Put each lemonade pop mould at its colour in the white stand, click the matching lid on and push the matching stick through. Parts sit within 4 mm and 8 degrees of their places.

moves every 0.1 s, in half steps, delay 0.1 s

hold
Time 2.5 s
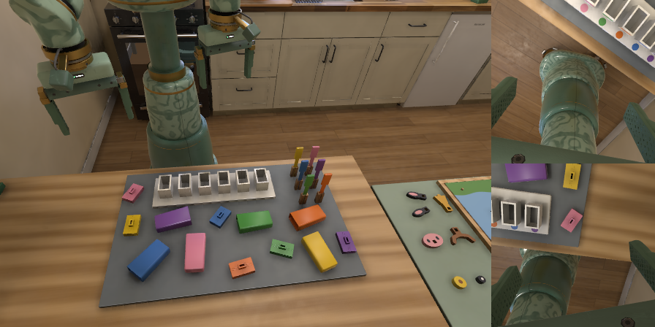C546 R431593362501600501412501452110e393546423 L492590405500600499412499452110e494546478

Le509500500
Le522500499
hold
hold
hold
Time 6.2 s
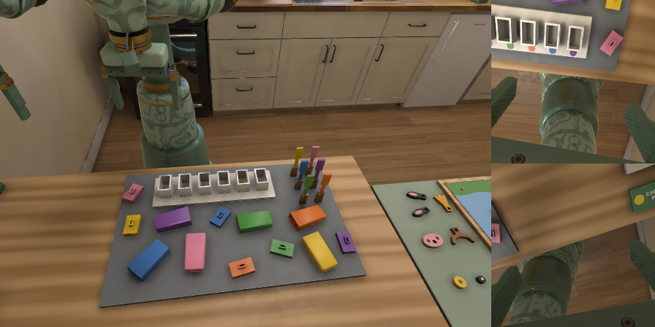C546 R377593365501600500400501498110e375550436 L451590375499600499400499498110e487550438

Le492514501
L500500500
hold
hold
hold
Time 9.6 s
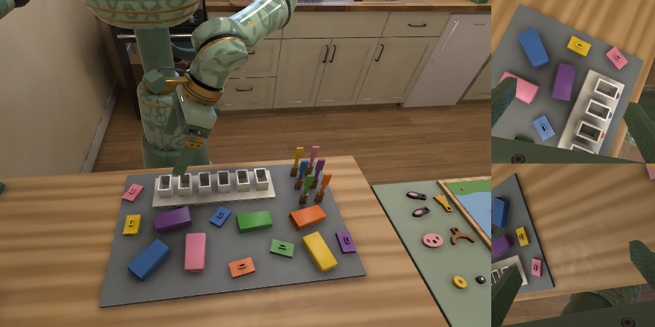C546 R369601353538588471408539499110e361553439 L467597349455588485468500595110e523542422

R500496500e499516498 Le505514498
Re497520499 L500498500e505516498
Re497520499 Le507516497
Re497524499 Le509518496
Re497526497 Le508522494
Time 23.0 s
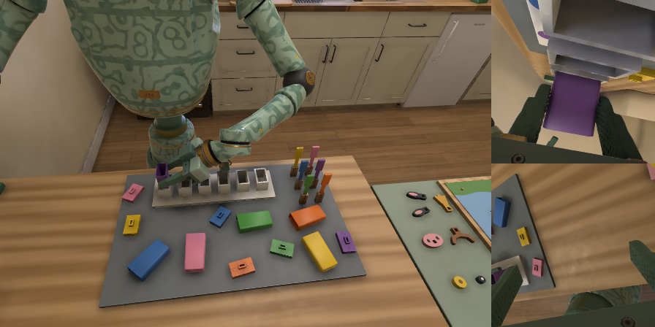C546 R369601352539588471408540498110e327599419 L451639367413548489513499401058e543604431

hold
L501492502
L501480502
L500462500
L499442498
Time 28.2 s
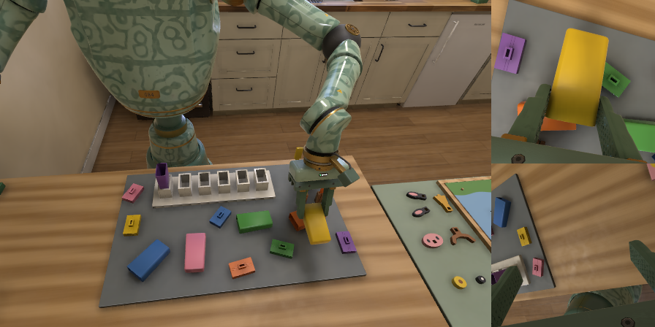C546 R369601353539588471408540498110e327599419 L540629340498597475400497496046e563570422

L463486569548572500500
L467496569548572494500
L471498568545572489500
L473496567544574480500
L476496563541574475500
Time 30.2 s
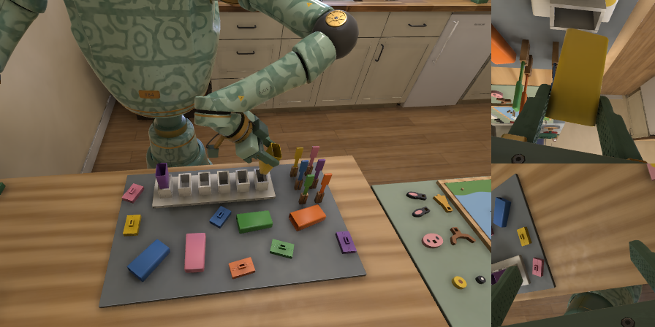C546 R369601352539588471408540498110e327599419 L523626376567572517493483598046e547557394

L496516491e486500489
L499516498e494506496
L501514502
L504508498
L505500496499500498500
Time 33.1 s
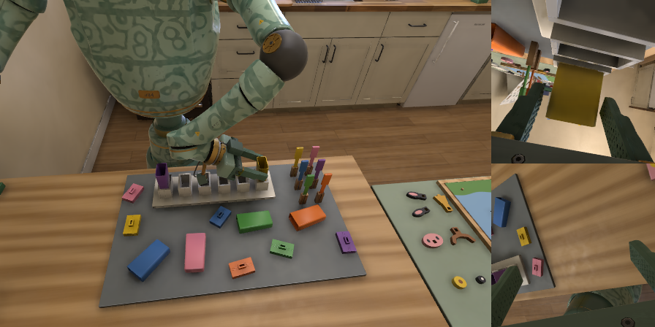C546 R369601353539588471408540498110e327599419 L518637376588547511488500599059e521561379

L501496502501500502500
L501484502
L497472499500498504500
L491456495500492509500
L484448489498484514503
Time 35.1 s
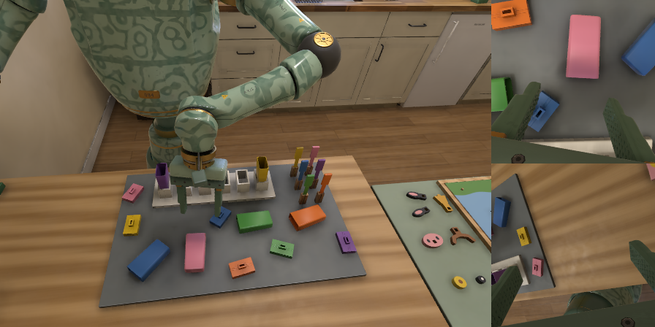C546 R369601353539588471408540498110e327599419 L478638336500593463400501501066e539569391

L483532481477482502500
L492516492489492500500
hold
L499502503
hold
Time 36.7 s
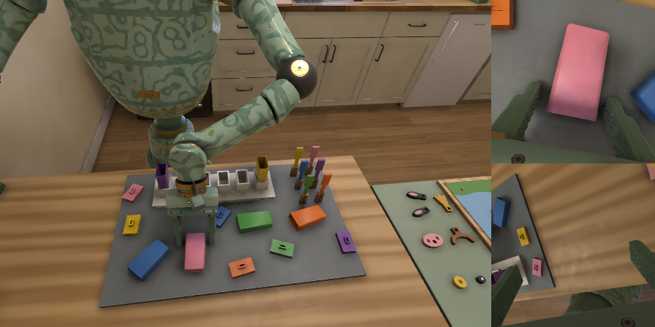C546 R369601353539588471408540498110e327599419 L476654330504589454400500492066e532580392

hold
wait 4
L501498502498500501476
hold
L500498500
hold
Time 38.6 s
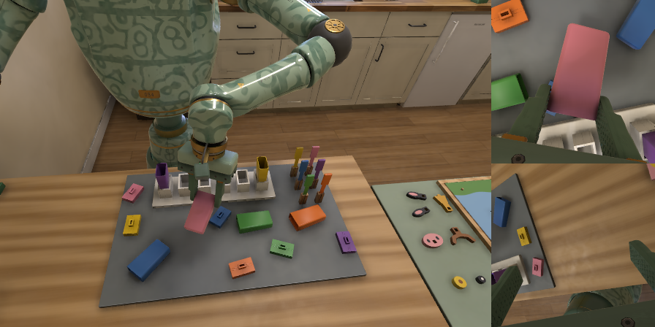C546 R369601353539588471408540498110e327599419 L485626345491599490408496539046e547558394

L551494576550572475500
L552496573545572469500
L556496571541572464500
L559494568537572460500
L559494559529570456500
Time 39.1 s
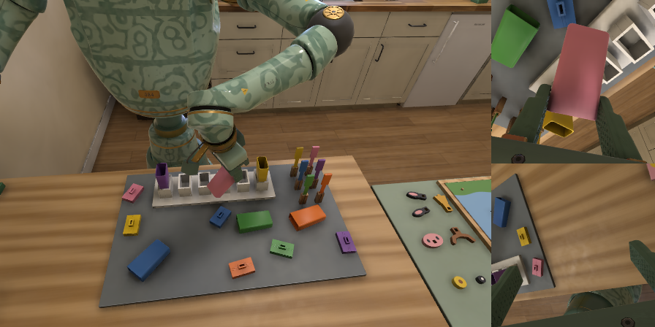C546 R369601353539588471408540498110e327599419 L500624365527592528450489586046e542553389

L554494553522566457500
L543492542517554464500
L529494526510538474500
L515500515506520484500
L508508508
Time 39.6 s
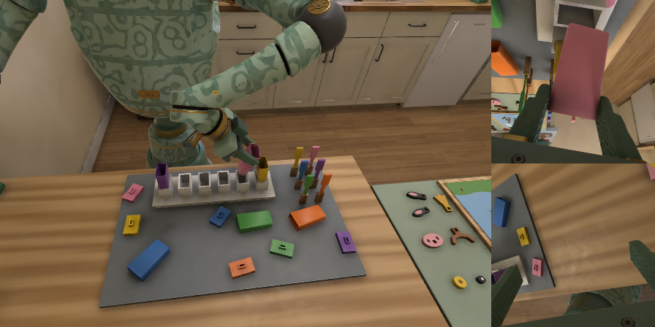C546 R369601353539588471408540498110e327599419 L511623376565574518491484598046e537550385

L502508504
L501504502500502500500
hold
hold
L493498490498500501500
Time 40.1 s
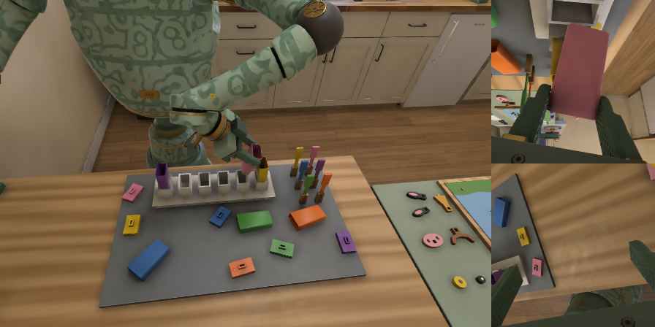C546 R369601353539588471408540498110e327599419 L512624376567572517493483598046e536551385

L490500483
L492508486498500501500
L495514494
L498516496
L502514499
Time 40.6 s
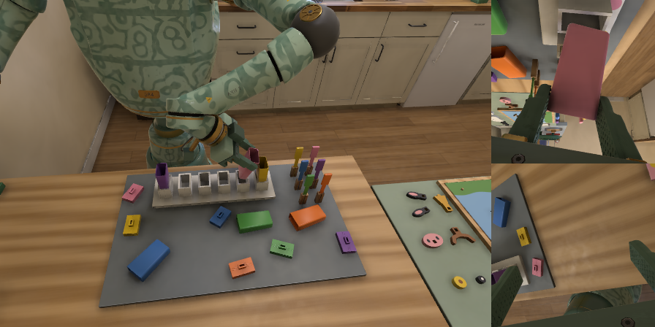C546 R369601353539588471408540498110e327599419 L510627373566573516493484598046e534553384

L504508498
L505500496
L503498497498500496500
L498500501496498491500
L489502505491496480500
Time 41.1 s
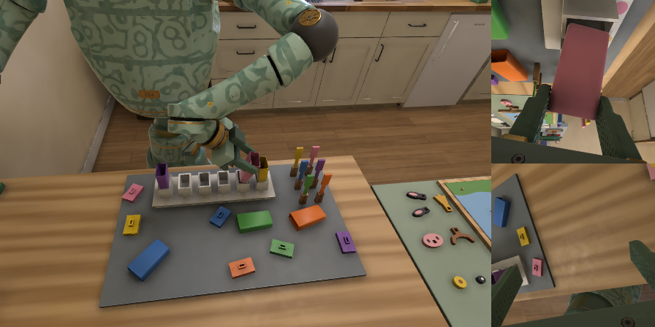C546 R369601353539588471408540498110e327599419 L510628372568571516493486599046e533553383

L480508509489496470500e427502465
L475518509487498466500
L478526510488498468500
L484526507489500476500
L492526506494500487500
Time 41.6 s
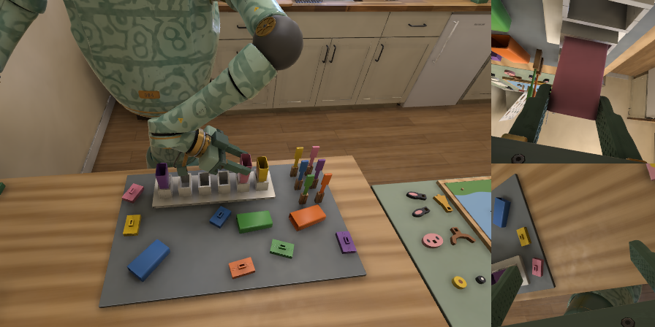C546 R369601352539588471408540499110e327599419 L506633374585552511488498599046e511556376

L497516503498500496500
hold
L498500501500500500500
hold
hold
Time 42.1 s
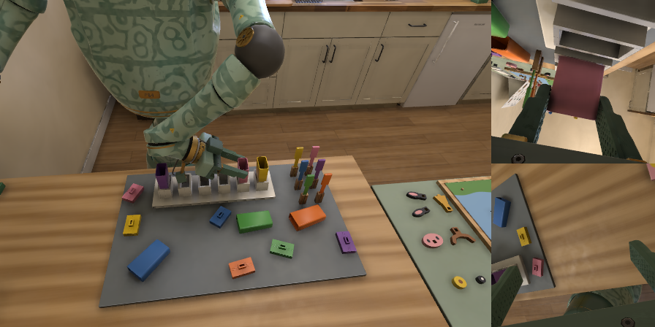C546 R369601353539588471408540498110e327599419 L505636375587549510488501599046e509558376

L500500500501500502513
hold
hold
hold
L501496502
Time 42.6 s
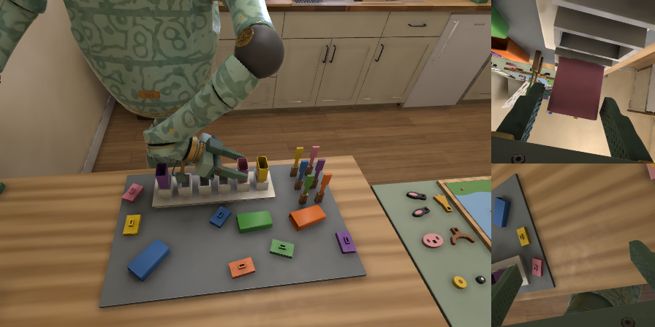C546 R369601353539588471408540498110e327600419 L505636375586549510488500599059e509558376

L501484502
L500470500
L498450496499506503500
L499438492500516509503e527446501
L499448483499528518500e551462510
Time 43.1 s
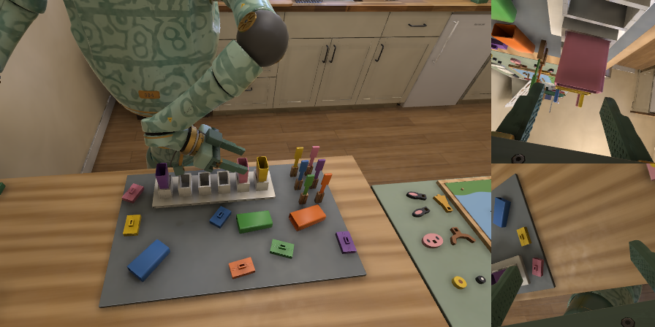C546 R369601352539588471408540498110e327599419 L505625374585552505494501600060e512549375

L498470477500540524503e570484519
L495490474504550529500e584516531
L492502473508554532500
L492508473510554533500
L492508473512554532500
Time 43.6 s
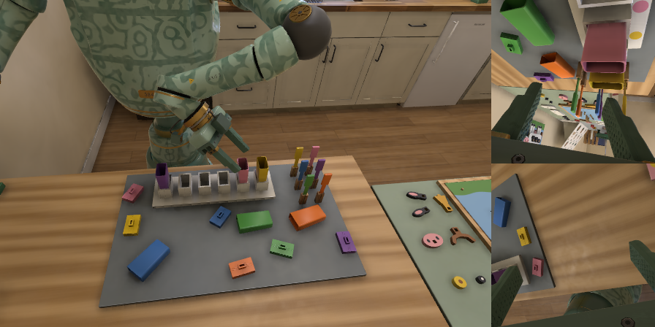C546 R369601353539588471408540498110e327599419 L502622367562574475538500592063e536555385

L493506475516556530500
L492504477519558527503
L490504478520558526500
L491504480524558524500
L492504482527556521500
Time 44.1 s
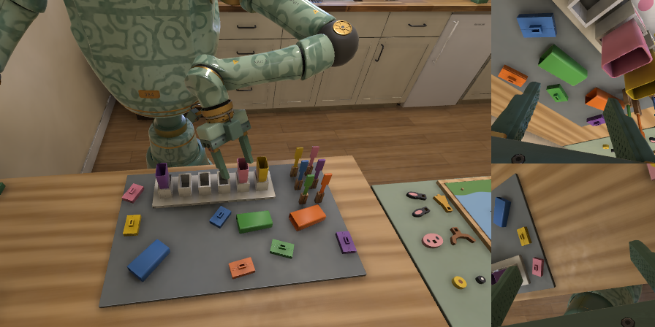C546 R369601353539588471408540498110e327599419 L500624360521593469583500556066e554563403

L490504483528556518500
L491502484532556517500
L492502488532556512500
L495500489532558508500
L497500488533556505500
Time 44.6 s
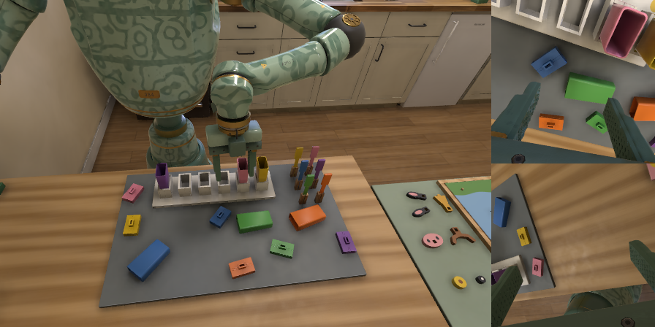C546 R369601353539588471408540498110e327599419 L498624357501600491599500511066e556562405

L499500487535556500500
L501500488533556496500
L504498489532556492500
L506498489533556490500
L505496487531556486500
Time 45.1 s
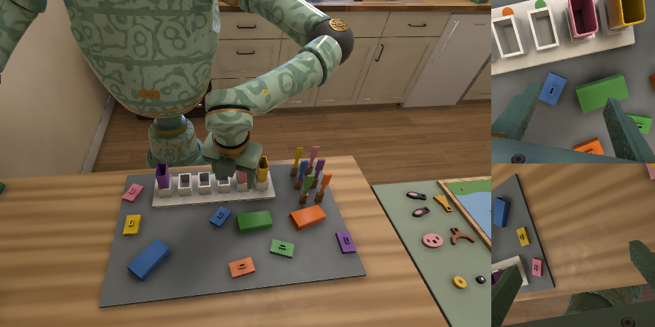C546 R369601353539588471408540498110e327599419 L499624353509597522591501458066e544561393

L507496486528554483500
L510500483525556478500
L510506483524554476500
L511524480521556473500
L511546480518556472500
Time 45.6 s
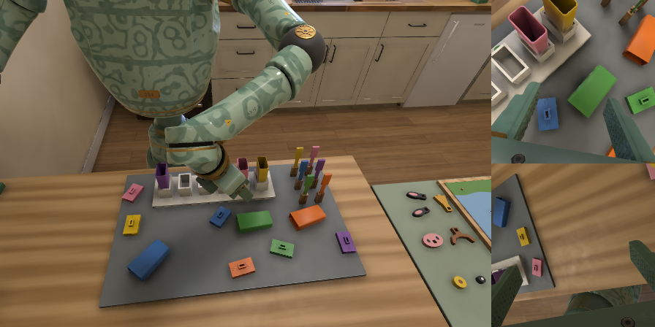C546 R369601353539588471408540498110e327599419 L501626348543585531557501418066e526562382

L511564480514550472500
L509572481510546474500
L505554487505534482500
L503534492501520488500
L503518497498510495500
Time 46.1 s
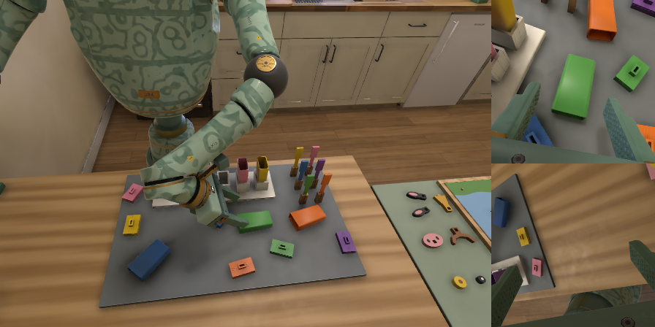C546 R369601353539588471408540498110e327599419 L503641343568571519525501403066e513575382

hold
hold
L501500502500500500500
hold
L505508502
L510520502498502501500
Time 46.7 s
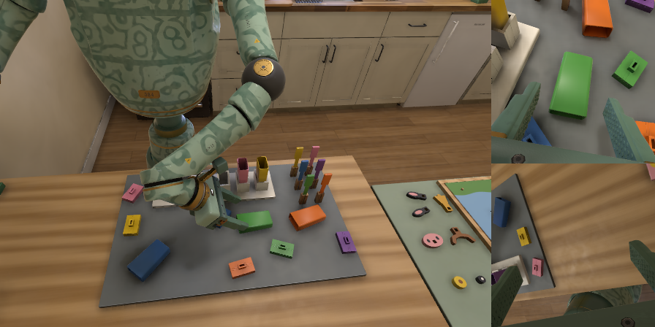C546 R369601353539588471408540498110e327599419 L503642343569571517523500403066e513577382

L518538505
L521548508
L518540505
L511526504500502500500
L505512502
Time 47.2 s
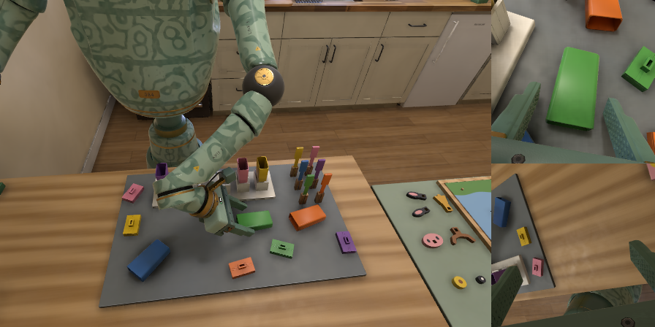C546 R369601353539588471408540498110e327599419 L508652344569571516523500403066e513583385

hold
L500500500
hold
L500500500498500501475
hold
hold
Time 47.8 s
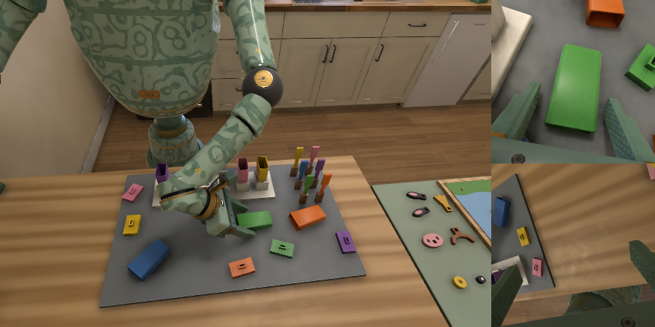C546 R369601353539588471408540498110e327599419 L508653344569571515522499402047e513583386

hold
L499496503
L499486503
L500470500500498500500
L499442503500490504500
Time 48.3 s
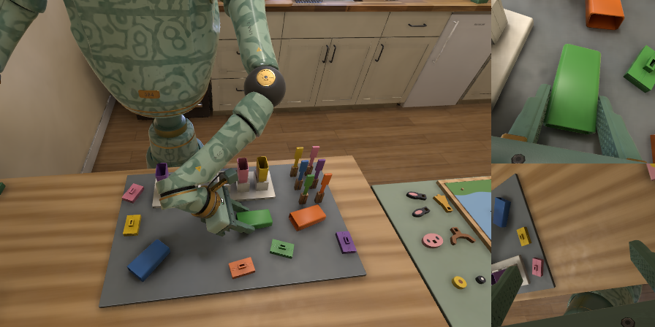C546 R369601353539588471408540498110e327599419 L508650344568571515522499403046e515582385

L496416511497478508500
L491400519493460514500
L485394526488442518500
L483398530484428523500
L482410532479420522500
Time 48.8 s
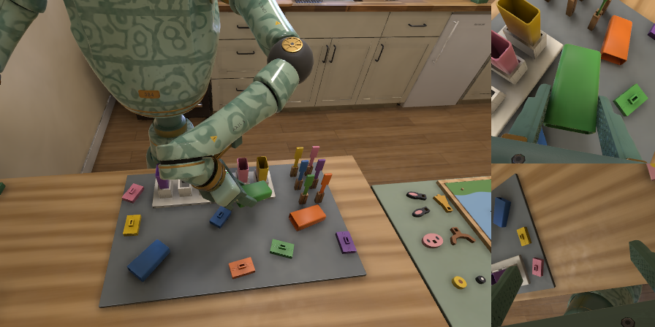C546 R369601353539588471408540498110e327599419 L505624350547583532560496420046e529561383

L479438531475420518500
L480462529472420515500
L483484525469420509500
L485496524468420506500
L486500524468422501500
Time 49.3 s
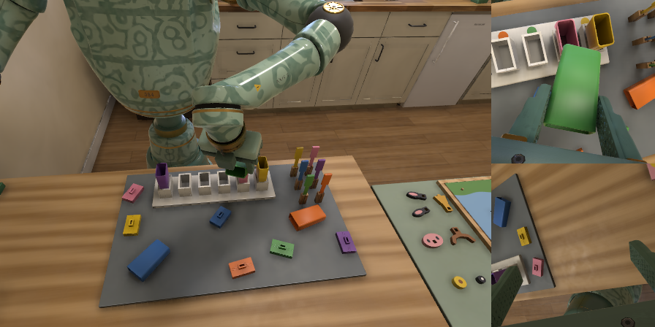C546 R369601353539588471408540498110e327599419 L500615357512596527599492485046e546552392

L488502523468424497500
L490500522469424490500
L490500522471424484500
L493498523476426480500
L496498526479426477500
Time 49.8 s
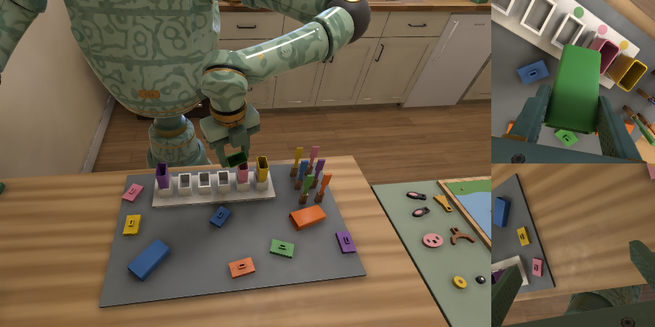C546 R369601353539588471408540498110e327599419 L498616364513599504577488563046e553549399

L497498528481424473500
L497498528485424472500
L498498529491424469500
L499498531494426468500
L497504528499438472500
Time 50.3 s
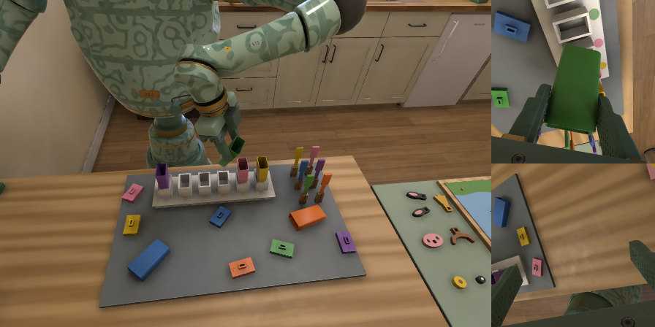C546 R369601353539588471408540498110e327599419 L497616372537592510514484598046e543540390

L497514523502452479500
L500534515501472488500
L500550509499486494500
L500548504
L500534500
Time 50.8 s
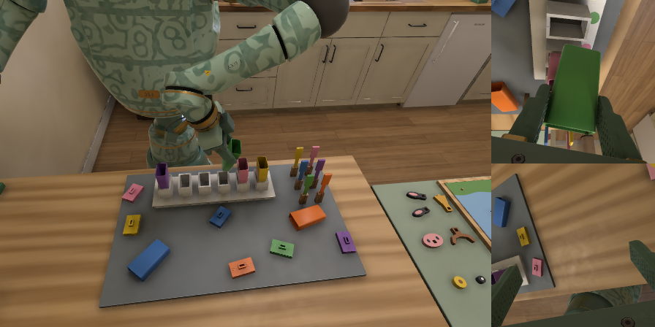C546 R369601353539588471408540498110e327599419 L497626375542589518493483598046e536544385

L498516501501500502500
hold
hold
hold
L496500491499500498500
L492500482
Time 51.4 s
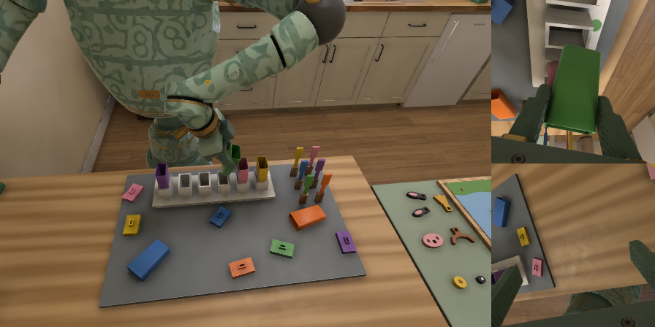C546 R369601353539588471408540498110e327599419 L497627375542589518493483598046e535545384

L492508486
L495516494498498501500
L499518498
L502514499
L504506498
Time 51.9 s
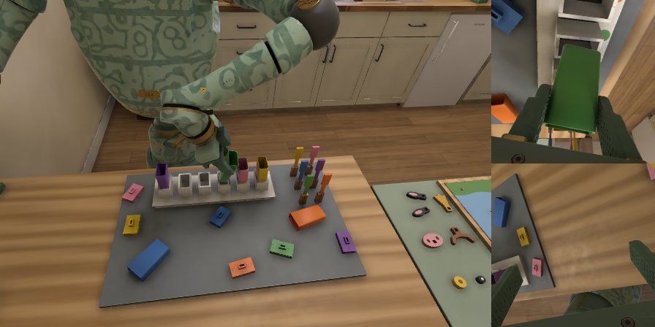C546 R369601353539588471408540498110e327599419 L496631372542589518492484598046e533548383

L505500496499500498500
L503500497498500496500
L498500501496500491500
L491504504493498479500
L484510507489496470500
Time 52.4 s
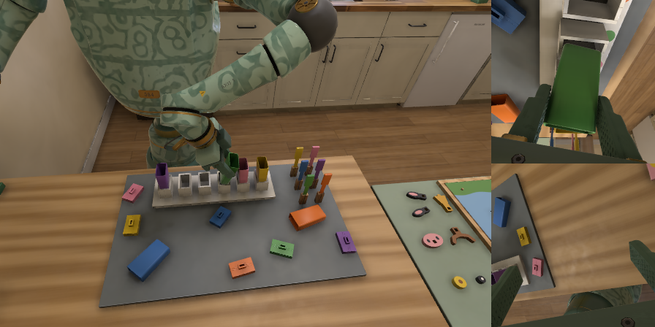C546 R369601353539588471408540498110e327599419 L495632372549586516490488599046e528548380

L479518507487496466500
L482526508488498468500
L488528508490500478500
L494526505494500487500
L496516502498500495500
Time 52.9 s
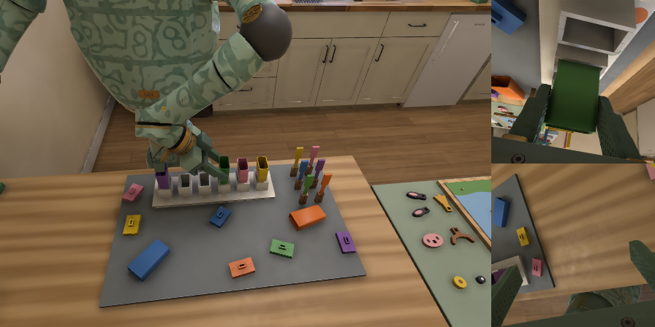C546 R369601353539588471408540498110e327599419 L491638373568572509487500599046e508551375

hold
L501500502
hold
hold
hold
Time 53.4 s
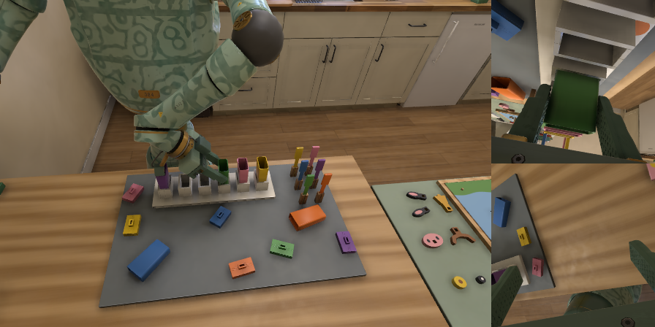C546 R369601353539588471408540498110e327599419 L491639373569572509487500599046e508552375

L500498500500500500512
hold
hold
hold
L501494502
L501480502
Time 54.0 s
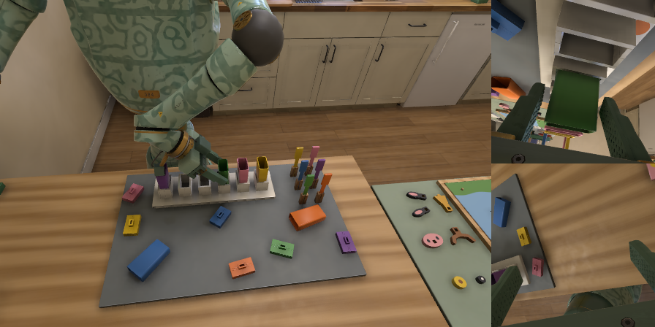C546 R369601353539588471408540498110e327599419 L491639373569572509487500599058e508551375

L500460500
L499442498
L505444496500498500503
L517462490502496499500
L538480477502494499500
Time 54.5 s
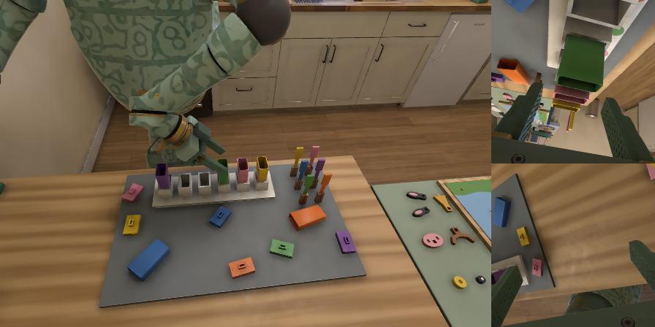C546 R369601353539588471408540498110e327599419 L493626372568572510486500599061e511541375

L562494462499488498500
L578500450499484498505e565520519
L588502443501484497500e569532522
L597512442501484497500
L598526439500482500500
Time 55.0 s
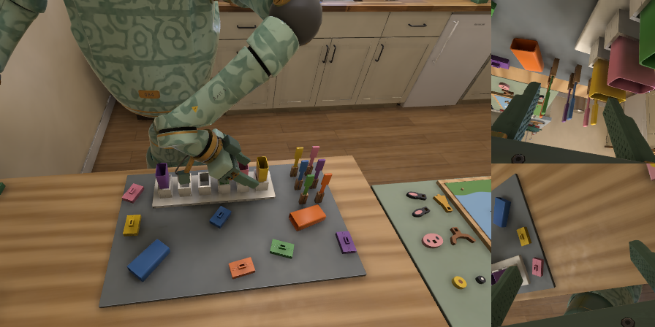C546 R369601353539588471408540499110e327600419 L514627358567571520472500596066e526546380

L590544442500482500500
L586564448499486498500
L569564458499490498500
L547546473499494498500
L524526485497496499500
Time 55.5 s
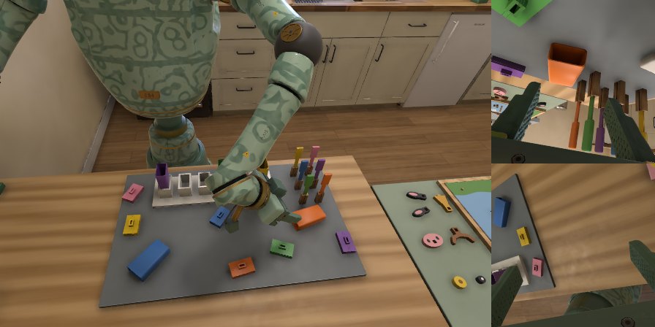C546 R369601352539588471408540498110e327600419 L534641345564571530460499591066e527560382

L508512494
hold
L498500501500502500500
hold
L501504502
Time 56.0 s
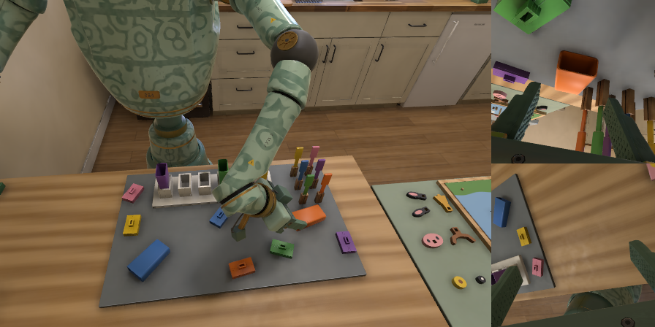C546 R369601353539588471408540498110e327600419 L535642344564571529459499591066e527562382

L503514503500502500500
L509528505
L517544508498502501500
L519546509498502501500
L515536509
